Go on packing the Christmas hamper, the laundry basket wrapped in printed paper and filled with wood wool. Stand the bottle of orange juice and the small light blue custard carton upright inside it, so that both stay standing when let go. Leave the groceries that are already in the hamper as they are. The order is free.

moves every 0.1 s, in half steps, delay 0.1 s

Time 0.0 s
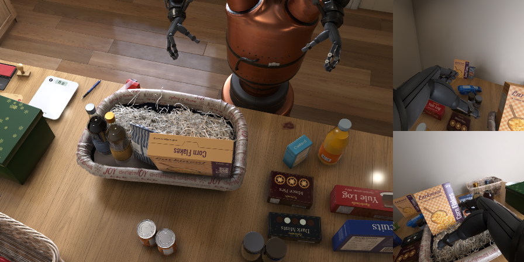C558 R485767503560544433426499433081t513490603i518589604m503590605r489590602e490682584 L586736464434554448447515583080t513510603i518411604m503411605r489410602e640676563

hold
R495502495504502501500
R489508484509506502500
R477516468515514505500
R464524452524522510500
R454532440533526512500
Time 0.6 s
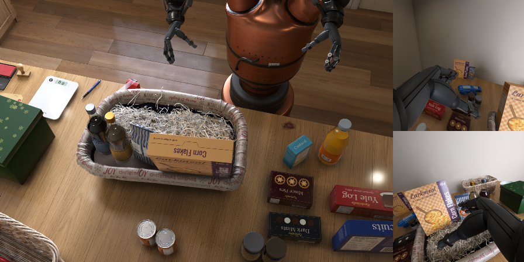C558 R480770497552554433420503441081t513490603i518589604m503590605r489590602e490682581 L586736464434554448447515583080t513510603i518411604m503411605r489410602e639676563

R448536433537528513500
R448540431539530513500
R448542433539532513500
R451546446539532513500
R452550463539532513500
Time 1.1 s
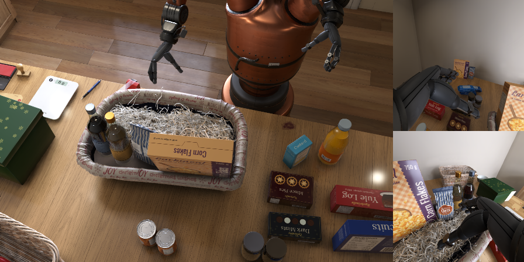C558 R466782480528580446406511467081t513490603i518589604m503590605r489590602e498686559 L586736464434554448447515583080t513510603i518411604m503411605r489410602e639676563

R452554485538532515500
R452556505538532515500
R454562525538532515500
R457568539538532515500
R465574541533526514500
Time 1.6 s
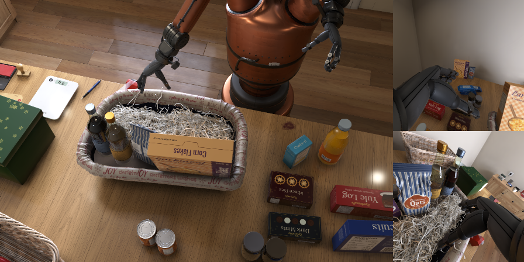C558 R453799483506596473400505498081t513490603i518589604m503590605r489590602e524703529 L586736464434554448447515583080t513510603i518411604m503411605r489410602e639676563

R474578532524520510500
R482586522515512505500
R492592512
R497588505
R500578502
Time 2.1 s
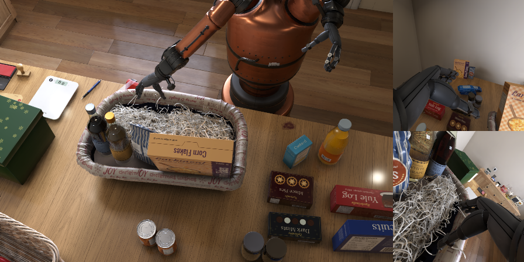C558 R449822488499599485400500508081t513490603i518589604m503590605r489590602e527724517 L586736464434554448447515583080t513510603i518411604m503411605r489410602e640676563

R500570502
R500566500
R500560500
R500548500
R498532492496502501500
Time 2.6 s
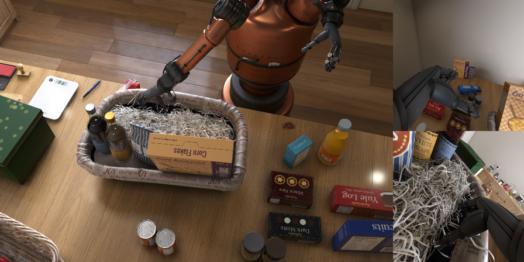C558 R449839488499599484400500507081t513490603i518589604m503590605r489590602e524737514 L586736464434554448447515583080t513510603i518411604m503411605r489410602e640676563

R494520481490502502500
R492510471486500501500
R492504469486500501500
R492498469486500501500
R493498473486500501500
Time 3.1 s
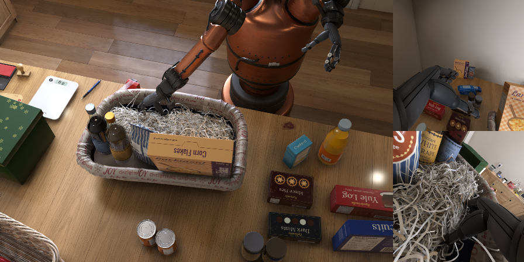C558 R448842481498597474400500508081t513490603i518589604m503590605r489590602e521741514 L586736464434554448447515583080t513510603i518411604m503411605r489410602e639676563

R494498481490500502500
hold
hold
hold
R500482500 L506512491500494502500t500496501i500504501m500505500r500505500
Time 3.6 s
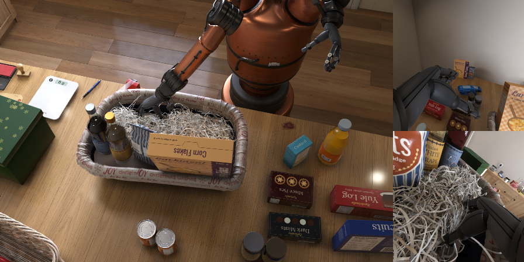C558 R447842478498595470400500508081t513490603i518589604m503590605r489590602e519741514 L586736464434554448447515583080t513510603i518411604m503411605r489410602e639676563

R500462500 L516530479500488502500t500493502m500502500
R500434498 L527552460501480504500t500497501m500504500
R500414500500500500500 L534570446501472504500t500499500i500501500
R498402502 L540582435501464506500
R493398507 L546590434501462506500
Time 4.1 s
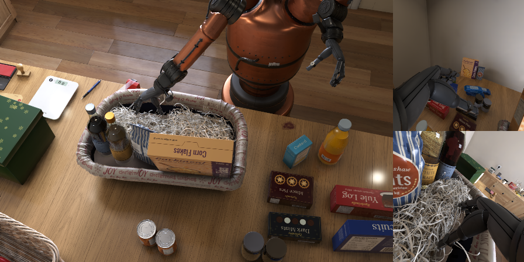C558 R447823478497595469400500508081t513490603i518589604m503590605r489590602e522726517 L593751452444552436430511570077t513506605i518416605m503415605r489415602e634679544

R481400518500498500500 L554596445501460506500
R466408533498496500500 L561598460502458508500
R443428554496494499500 L568596483502458508500
R424448572496494499500 L576594504502458508500
R416464582494492499500 L580590523501460506500
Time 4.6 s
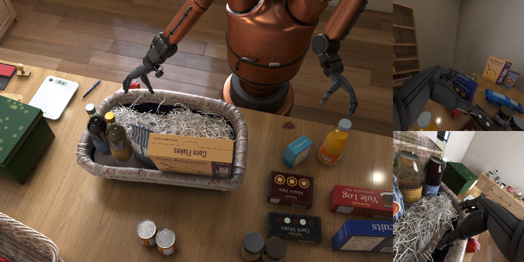C558 R435802489499594467400500505081t513490603i518589604m503590605r489590602e509705530 L611777443468551420408505540078t513506604i518416605m503415605r489415602e628692520

R414474584494492501500 L578586534501462506500
R413476584494492501500 L570582535501466506500
R414478584496492499500 L557576530501472504500
R414478582494492499500 L534562518500484502500
R416478580494492499500 L516544509500494502500
